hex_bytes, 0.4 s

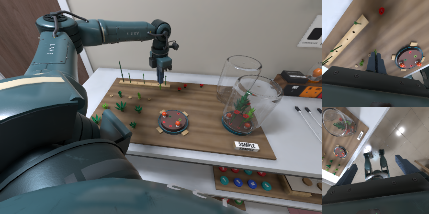R 334 24 116, 0 100 0, 68 0 -73, 110. L -2 356 545, 0 100 1, 47 0 -88, 4. Base. Head 47 44. Camera 1297, 0 70 72, 100 0 0

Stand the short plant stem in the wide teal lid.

8008008008008008000007E3C4E8198107FF6A1F3C800800800800800
